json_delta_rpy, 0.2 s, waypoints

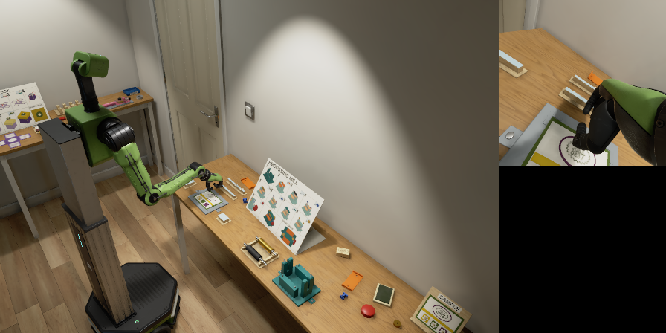R 536 -181 39, 3 3 -100, 99 -11 2, 9, tips 17 30 106, 18 64 108, 6 43 74, -10 40 66. Base. Camera -531 -1608 1390, 57 60 -56, 72 -69 -2

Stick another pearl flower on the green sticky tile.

{"arm": {"position": {"x": 47.9, "y": -15.5, "z": 4.9}, "rotation": {"roll": -1.4, "pitch": 0.2, "yaw": 0.0}, "thumb": {"thumb_x": 0.0, "thumb_y": 0.2, "thumb_z": 0.0}, "index": {"index_x": 0.7, "index_y": 0.1, "index_z": 0.0}, "middle": {"middle_x": 0.0, "middle_y": 0.1, "middle_z": 0.2}, "ring": {"ring_x": 0.0, "ring_y": 0.0, "ring_z": 0.1}}, "base": {"forward": -0.1, "left": 0.0, "turn_left": 0.0}}
